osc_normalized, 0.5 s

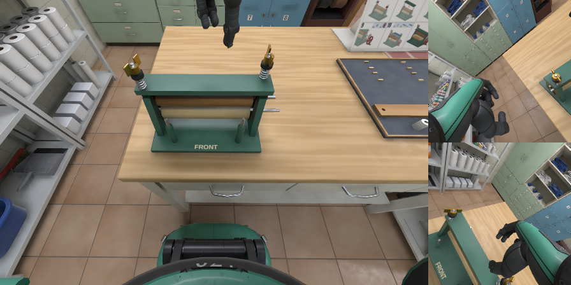R 469 -7 253, 2 -3 -100, 90 43 1, 51, tips 15 14 124, 24 79 125, 6 79 125, -10 40 66, -21 39 59. L 420 308 279, 1 0 -100, -100 0 -1, 18, tips 17 -24 107, 17 -70 107, 6 -43 74, -10 -40 66, -21 -39 60. Base. Head 0 46. Camera 179 0 380, 50 0 -86, 0 -100 0

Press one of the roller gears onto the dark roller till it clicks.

[0.150, -0.737, -0.015, -0.048, -0.020, -0.140, -0.06, 0.000, 0.000, 0.000, 0.000, 0.000, 0.000, 0.000, 0.000, 0.000, 0.000, 0.000, 0.000, 0.000, 0.000, 0.000, 0.000, 0.000, 0.000, 0.000, 0.000, 0.000, 0.62, 0.000, 0.000, 0.000, 0.000, 0.000, 0.000, 0.000, 0.000, 0.000, 0.000, 0.000, 0.000, 0.000, 0.000, 0.000, 0.000, 0.000, 0.000, 0.000, 0.000]
